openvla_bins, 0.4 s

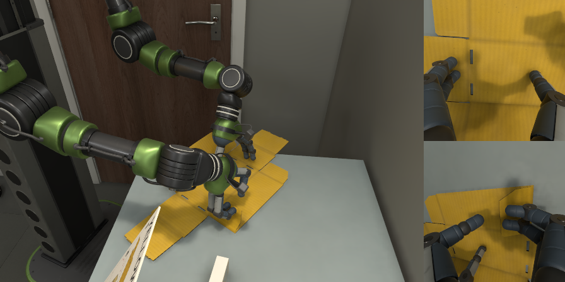R 60 152 831, 37 67 64, -62 69 -37, 27, tips 0 -24 130, 12 23 130, -12 18 130. L 65 71 954, 22 86 46, -68 48 -56, 114, tips 0 66 146, 12 -65 147, -12 -63 147. Base. Camera 1476, -1 -80 -61

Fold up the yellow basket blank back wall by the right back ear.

124 131 118 110 120 141 63 128 128 128 128 128 128 128 131 128 128 128 128 128 128 128 199 128 128 128 128 128 128 128 126 128 128 128 128
